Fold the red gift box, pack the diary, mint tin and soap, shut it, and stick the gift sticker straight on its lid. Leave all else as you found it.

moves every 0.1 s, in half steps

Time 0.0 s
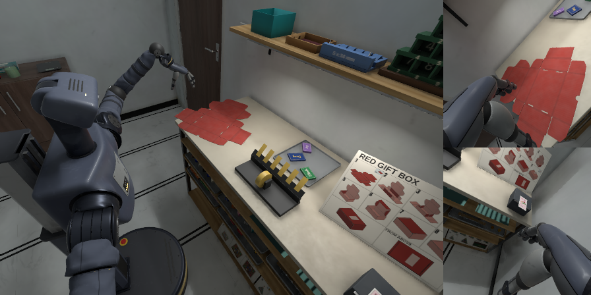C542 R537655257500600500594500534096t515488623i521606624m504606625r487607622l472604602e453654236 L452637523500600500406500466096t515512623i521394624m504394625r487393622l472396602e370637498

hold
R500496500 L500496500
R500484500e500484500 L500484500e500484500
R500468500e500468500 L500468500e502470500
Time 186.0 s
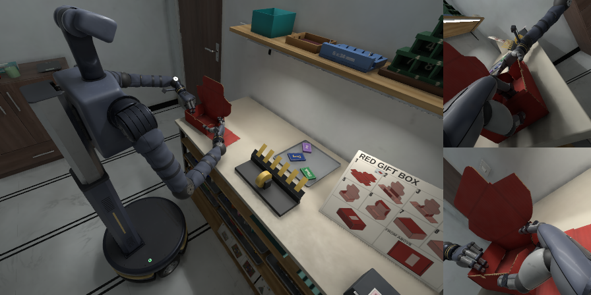C542 R490686505433510573573491568096t522504625i522614621m516626620r489546606l481534561e468681384 L457691542526593473437538568011t515463622i523437625m507437625r489456557l478459551e360640546

L499518504
L501522504
L501526506
L499528506
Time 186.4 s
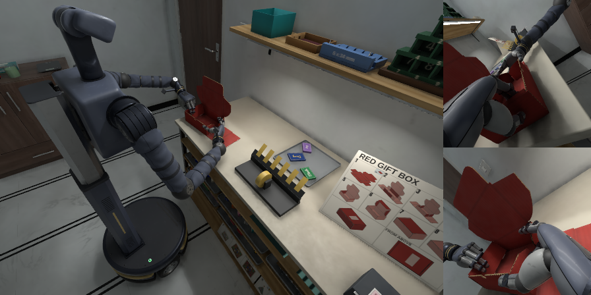C542 R490686505433510573573491568096t521504625i522614621m516626620r489546606l481534561e467681384 L456691542528592473438538568011t515463622i523437625m507437625r489455557l478459551e360641546

L499530504
hold
hold
L501530506492500503500t502483493i499509497m499510496r500501499
L501530508t500497499i500502499m500502499r500501500
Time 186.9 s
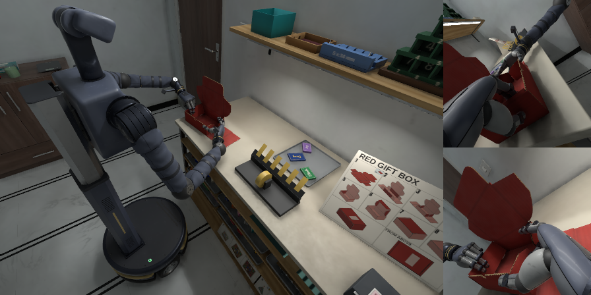C542 R490686505433510573573491568096t521505625i522614621m516627620r489546606l481534561e467681384 L456691542528592473438539568011t516463622i523437625m507437625r489455557l478459551e360641546

Lt500501500i500499500m500499500r500500501
L501530508492498503500t500502500i500498500m500498500r501500500
L501532508t500503500i500497500m500497499r500500499
L501534506492498503500t500508501i500495500m500495499r500501501l500501501
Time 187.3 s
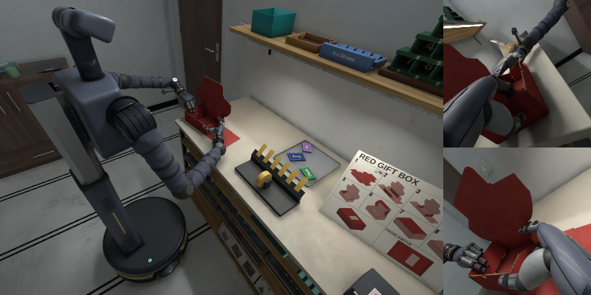C542 R490686505433510573573491568096t521505625i522614621m516627620r489546606l481534561e468681384 L456691542530591472439541568018t516466622i524433625m507433625r489455558l478459551e360642545

Lt499511502i500495500r500502503l501501504
L501536506i500495500m499497500r501504506l501501503
Ll501502503
L503538504i500498500m499500500r501505508l501501504
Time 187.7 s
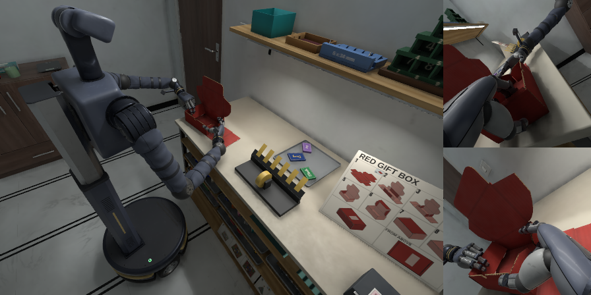C542 R490686505433510573573491568096t521505625i522614621m515627620r489546606l481534561e468681384 L456691543532590471439543567035t515476624i524426625m506427625r489458562l478460555e360643545

L505538503i500501500r501503508
Lm500502500r501502508l500499503
Ll500500502
Li500502500m500503499
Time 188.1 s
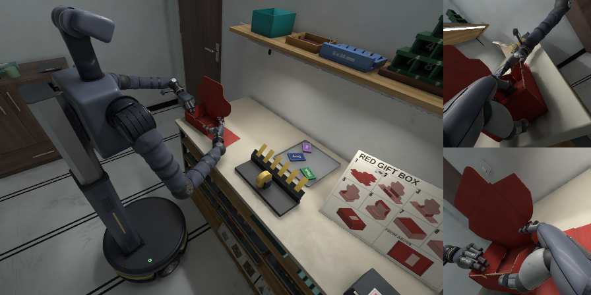C542 R490686505433511573573491568096t521505625i522614621m515627620r489546606l481534561e468681384 L455691543533590471440543567035t515477624i524426625m506427626r490461568l478461559e359643545

R509516503 L510536501m500503499r501501503
Lm500503499
Lm500503499r501500500
R505516505 L504534499
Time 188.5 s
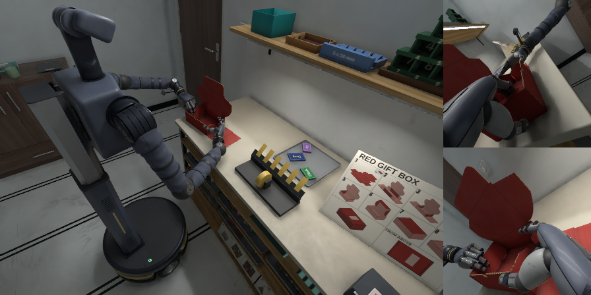C542 R490686504433510573573491568096t521507625i522614621m515626620r489546606l481534561e468681384 L456692543533590471439543567034t515477624i524427625m506429625r491461570l479461560e360643545

L502532500495502509500i500502500m500502500r500500498
Lr500500499
Rm491497502 Lt500497500i500504500m501500500r500500497
Lt500496500i500505500m500499500r500500497
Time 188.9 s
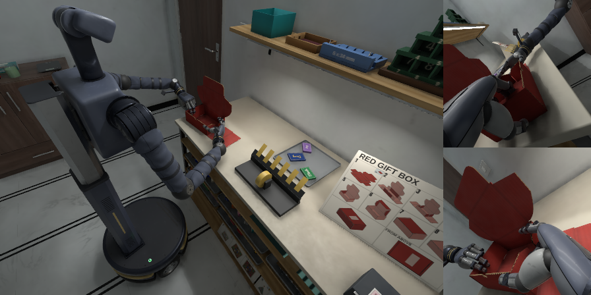C542 R490686505433510573573491568096t521507625i522614621m515626620r489546606l481534561e468681384 L456692543532590471440544567032t515476624i524429625m506429625r490459569l479461560e360643545

Rm491498502 L504530499t500496500i500502500
Lt500496500i500499500
Lt500496500i500499500
hold
